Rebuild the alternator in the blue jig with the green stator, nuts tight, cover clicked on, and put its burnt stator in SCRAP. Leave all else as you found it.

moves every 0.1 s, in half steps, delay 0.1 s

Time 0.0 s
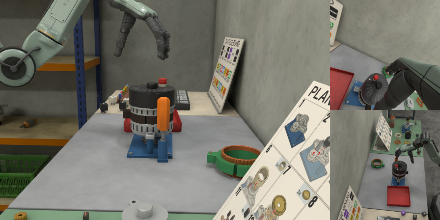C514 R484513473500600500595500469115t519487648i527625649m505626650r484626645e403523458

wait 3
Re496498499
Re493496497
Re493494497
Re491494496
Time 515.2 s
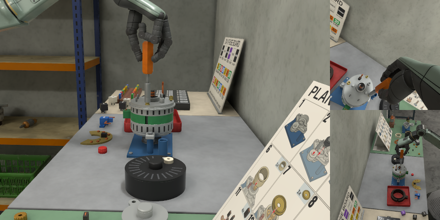C514 R490513454500600500600500490020t520536648i530575650m508575650r487549571e382495448

R500488500t502521493i499490497m500490496r499501498
Rt502523493i499489497m500489496r500501498
R500498500t502524492i498488496m499488495r500502499
Rm499488495
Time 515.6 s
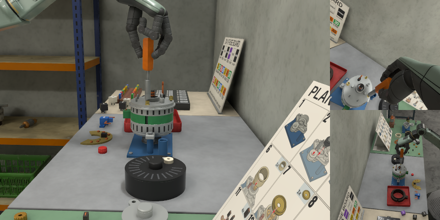C514 R490512454500600500600500490020t519536648i531575650m508575650r486550568e383494448

hold
hold
R505494505500496500500
R512486510500492500500
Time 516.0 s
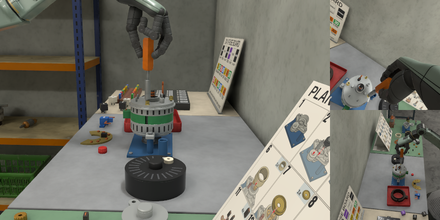C514 R490511454500600500600500491020t519536648i531575650m508575650r486552568e383494448

R525478519500484500500
R537474530500476500500
R544480535500472500500
R544490535500470500500
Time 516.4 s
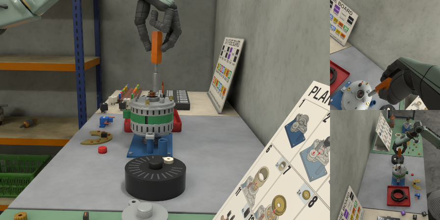C514 R496507459500600500600500505020t519536648i531575650m508575650r486552568e390492449

R539504532502470500500
R533514529502474498500
R523516519500482498500
R512514510500490498500
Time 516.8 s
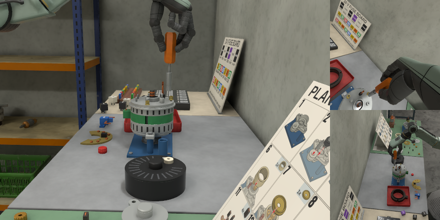C514 R504508466499600500597501525020t519536648i531575650m508575650r486552568e399489449

hold
R500500502500498500500
R500498500
hold
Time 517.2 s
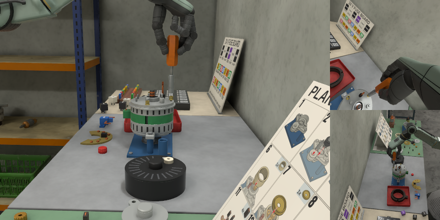C514 R505510467500600500596500529020t519536648i531575650m508575650r486552568e400488449

hold
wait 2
R500504500
R500506498
R502508498
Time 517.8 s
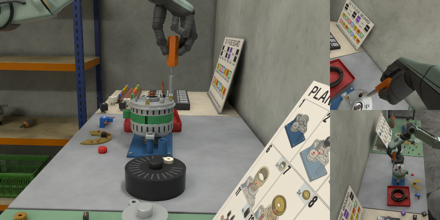C514 R505510467500600500596500529020t519536648i531575650m508575650r486552568e400488449

R502506498
R500504500
hold
hold
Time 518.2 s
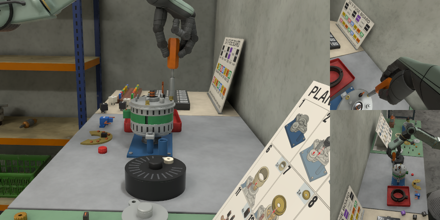C514 R506512466500600500596500529020t519536648i531575650m508575650r486552568e400488449

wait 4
R500502500
R498504500
R498504500
R500504500500498498500
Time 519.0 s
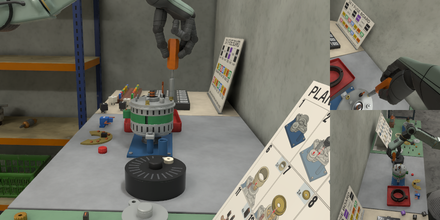C514 R506512467500600500596500529020t519536648i531575650m508575650r486552568e399488449

R500502500500484498500
R500500500500470500500
R502500498500466500500
R500502500502464500500
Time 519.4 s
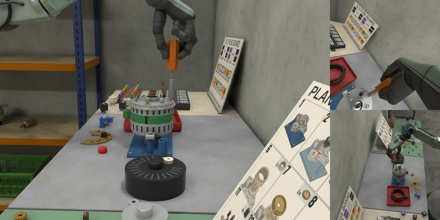C514 R506513467500600500592500540020t519537648i531575650m508575650r486552568e400488448

R500502500502464500500
R500502500500466500500
R500502500500478500500t498523492
hold
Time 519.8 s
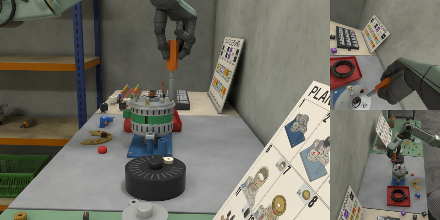C514 R506513466500600500578500563019t523537648i530576650m507574649r486552568e405486445

hold
R500502502500484500500t495523492m500490496
R500502502500468500500
R500502500500462500500t493523492
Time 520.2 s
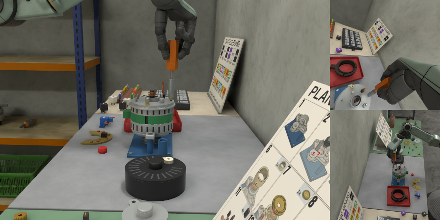C514 R506513467501600500573500568019t524537648i530576650m507573649r486552568e406485445

R500502500500462502500
R500500502500462502500t490523492m501492496
R500500502502464500500t488522492
R500500502502478500500t485522492
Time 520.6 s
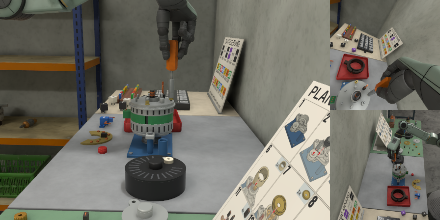C514 R506513467500600500552500586017t528538648i530576650m507572649r486552568e412481443

hold
R500500502500496500500t482521491i499487496m500494497
hold
R500502502500498500500t483520492
R500506500500512500500t483518493i500489497m501495498
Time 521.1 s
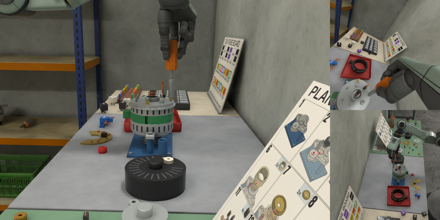C514 R506513467500600500544500590016t529539648i530576650m507571648r486552568e414479443

R500510500500528500500t484517494m501496498
R498510500500548500500t484516494i499490497
R498510502500564500500t485516495i499491498m501495498
R500512502500570500500t487515495i499492498
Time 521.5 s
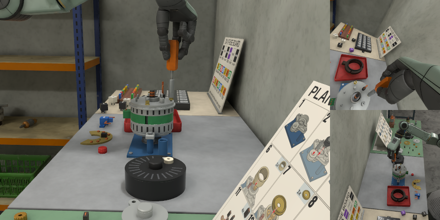C514 R506513466500600500563500578018t525538648i531575650m507574649r486552568e409483444

R500512500500572502500i499493498
R500512498500572502500t493515495i498495498
R500510500498570500500i498496499
R500506500498570500500t499514496
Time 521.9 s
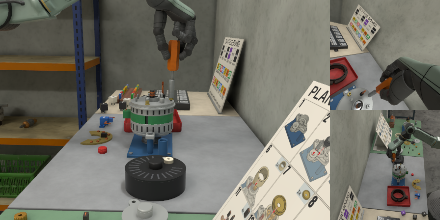C514 R506514467500600501594500534019t514537647i532573649m508578650r486552568e399488448

R498500500498572500500
R498500500500572500500t502514496
R500502500500572500500t502512497i499497499m500490497
R502502500498574500500t501505499i500499500m500496499
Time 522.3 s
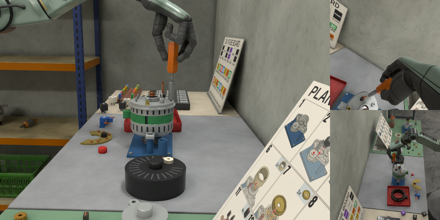C514 R505514467500600501598500481019t513537647i531573649m508578650r486552568e396489454

R502502500498576502500t499500500i500501500m500501500
R500502500500574502500t499500500
R500502500500572500500t500499500i500501500m500501500
R500502500498550500500i500502500
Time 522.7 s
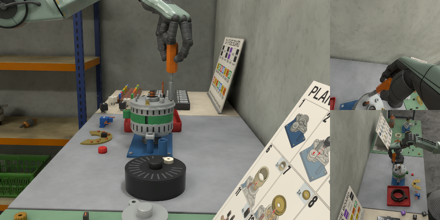C514 R506515467500600501573500432022t512536648i532573649m508580650r486552568e402486461

R500504500t500498500i500503500m500502500
R500504500500478502500t502495500i500508500m500505500r500499502
R500504500500440502500t504495500i499510500m500506500r500498506
R498500498500424500500t505496501i499506501m500502500r500499506
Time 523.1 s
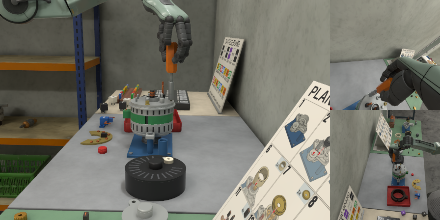C514 R506515467500600500563500422027t513533648i532577649m508582650r486551568e405484463

R498498498500422498500t504498501i499502501m500499500r500499507
R500498498502424498500r500499506
R502498498502428498500t502500500i500499500
R502500498500430498500m500499500r500499503
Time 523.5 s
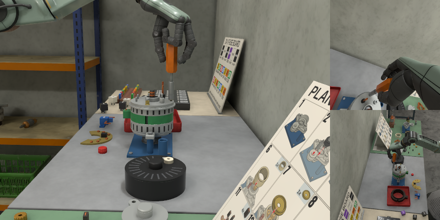C514 R505515467499600500595500469035t518529649i531583650m508584650r486549577e397489455

R500498500500430500500
R498498500502430500500
R500498498502428498500
R502498498502428498500
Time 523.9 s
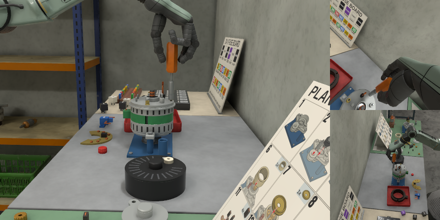C514 R505515467499600499598501521035t519529649i531583650m508583650r486548580e397489450

R502498498502428500500
R502498498502426500500
R500500498500422500500
R500498498500418500500
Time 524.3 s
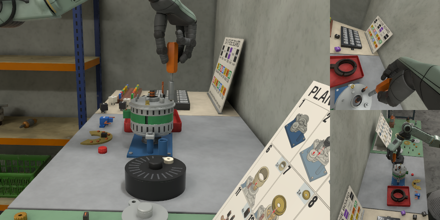C514 R506515467500600500572500569034t519529649i531583650m508583650r486548580e406485445

R500498498502416500500t500503500i500496500m500497500
R502498500502416502500t500506500i500494500m500494500
R502498500500430502500t500509500i500494500m500495500
R500496500500460500500t500504500i500494500m500495500
